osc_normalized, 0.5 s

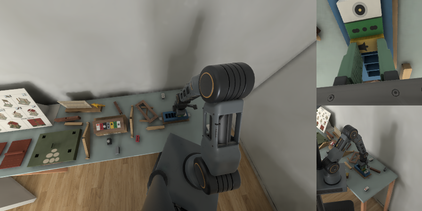R 364 194 72, -1 0 -100, -85 -53 1, 25. Base. Head 24 61. Camera 0 193 775, 45 20 -87, 40 -92 0

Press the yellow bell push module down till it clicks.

[0.001, 0.000, -0.109, 0.000, 0.000, 0.000, 0.48, 0.000, 0.000, 0.000, 0.000, 0.000]
